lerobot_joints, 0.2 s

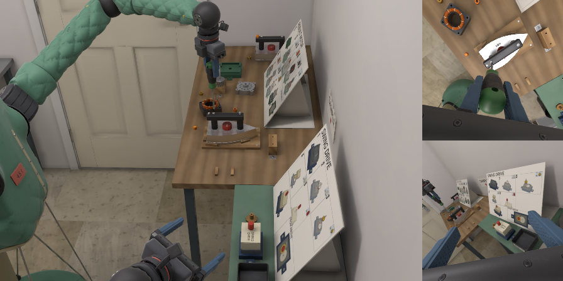R joints 29 56 13 110 -74 70 -8, 709 -487 317, 61 76 -22, 71 -65 -27, 110. L joints 125 51 -108 100 -70 95 83, 763 310 288, 4 2 -100, 60 -80 0, 31. Torso joints 505. Base. Camera 757 -1246 1151, -1 80 -60, 100 -3 -5
{"right_j1.pos": 29.2, "right_j2.pos": 56.2, "right_j3.pos": 13.1, "right_j4.pos": 110.0, "right_j5.pos": -73.8, "right_j6.pos": 70.3, "right_j7.pos": -8.1, "right_grip.pos": 100, "left_j1.pos": 124.8, "left_j2.pos": 51.0, "left_j3.pos": -108.0, "left_j4.pos": 99.6, "left_j5.pos": -70.1, "left_j6.pos": 95.2, "left_j7.pos": 82.7, "left_grip.pos": 29, "t1.pos": 504.8, "forward.pos": 0.0, "left.pos": 0.0, "turn_left.pos": 0.0}

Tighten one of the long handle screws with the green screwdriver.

{"right_j1.pos": 29.1, "right_j2.pos": 56.2, "right_j3.pos": 13.1, "right_j4.pos": 110.0, "right_j5.pos": -73.8, "right_j6.pos": 70.3, "right_j7.pos": -8.1, "right_grip.pos": 100, "left_j1.pos": 126.8, "left_j2.pos": 50.2, "left_j3.pos": -110.9, "left_j4.pos": 99.3, "left_j5.pos": -68.9, "left_j6.pos": 95.0, "left_j7.pos": 108.9, "left_grip.pos": 20, "t1.pos": 505.1, "forward.pos": 0.0, "left.pos": 0.0, "turn_left.pos": 0.0}
